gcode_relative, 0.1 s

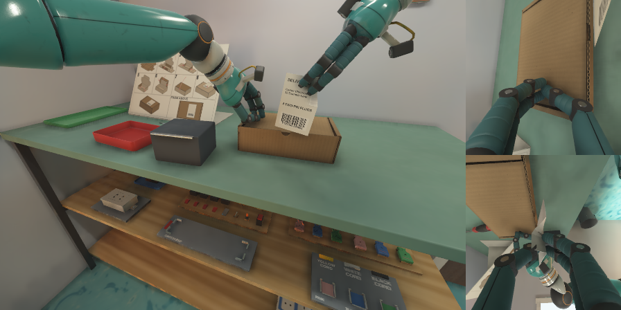R 549 -202 179, 23 53 -82, -91 41 0, 0, tips 0 -7 146, 12 6 147, -12 6 146. L 670 -132 85, 33 -62 -71, -72 32 -61, 0, tips 0 5 144, 12 -3 147, -12 -3 147. Base. Head -7 28. Camera 193 -10 222, 88 -10 -47, -12 -99 0

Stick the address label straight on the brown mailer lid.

T1 G91 G1 X6.5 Y-2.2 Z2.8
